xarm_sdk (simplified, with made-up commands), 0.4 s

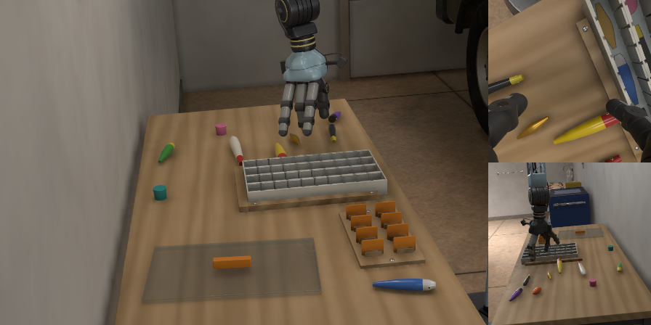R 418 -304 96, -7 10 -99, 79 62 1, 97, tips 0 -64 176, 30 124 157, 0 56 178, -30 125 157. Camera 1319 1209 723, -39 -84 -38, -89 45 -7
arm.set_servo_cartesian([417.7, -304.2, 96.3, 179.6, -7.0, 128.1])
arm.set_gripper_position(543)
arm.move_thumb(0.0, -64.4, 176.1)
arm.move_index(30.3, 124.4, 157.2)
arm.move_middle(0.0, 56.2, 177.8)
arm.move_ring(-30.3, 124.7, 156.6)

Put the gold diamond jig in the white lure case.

arm.set_servo_cartesian([416.3, -401.5, 83.5, 180.1, -0.9, 162.5])
arm.set_gripper_position(516)
arm.move_thumb(0.0, -61.7, 176.1)
arm.move_index(30.3, 124.4, 156.2)
arm.move_middle(0.0, 54.3, 177.8)
arm.move_ring(-30.3, 124.7, 157.6)
